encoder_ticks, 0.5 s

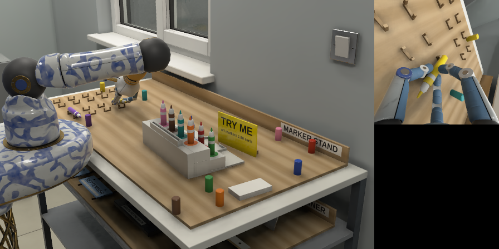R joints 28 81 74 105 115 -30 -148, 491 339 40, 1 71 -71, 87 34 36, 14, tips 0 -17 146, 11 6 144, -13 9 145. Torso joints 584. Base. Camera -270 -1221 612, 53 77 -37, 82 -57 -2
2368,2974,2887,3241,3355,1710,360,14,0,-17,146,11,6,144,-13,9,145,584,0,0,2048

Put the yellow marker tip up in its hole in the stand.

2415,2799,2948,3269,3472,1569,521,0,0,-7,142,7,4,143,-3,-2,139,583,0,0,2048
